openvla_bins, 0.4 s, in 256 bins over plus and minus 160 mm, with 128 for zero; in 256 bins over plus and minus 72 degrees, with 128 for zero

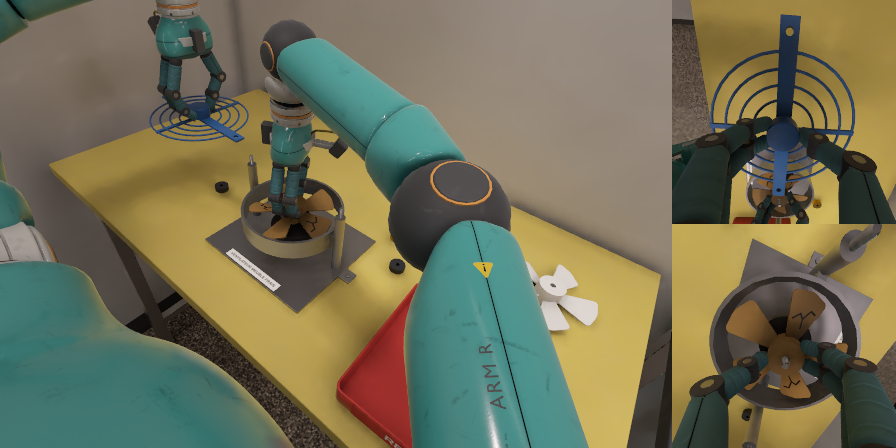R -70 -41 614, -6 73 68, -23 65 -72, 34, tips 0 -25 146, 12 25 147, -12 27 146. L -244 -210 654, -6 73 68, 64 -50 59, 26, tips 0 22 145, 12 -20 146, -12 -21 146. Base. Camera 488, 7 -73 -68

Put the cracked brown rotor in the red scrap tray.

129 117 117 128 128 128 33 128 137 124 128 121 126 128 120 125 128 128 128 128 128 128 23 128 128 128 128 128 128 128 128 128 128 128 128
